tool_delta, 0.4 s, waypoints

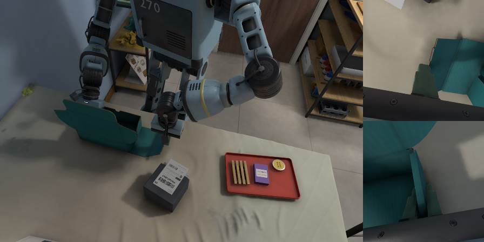R -343 837 643, -17 81 -57, -96 -1 27, 12. L -4 809 560, 0 100 0, -96 0 29, 0. Base. Camera 863, 5 77 64, 100 -7 0

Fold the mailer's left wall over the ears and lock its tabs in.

R496499503500501500499 L500483510498500500500 B500500500
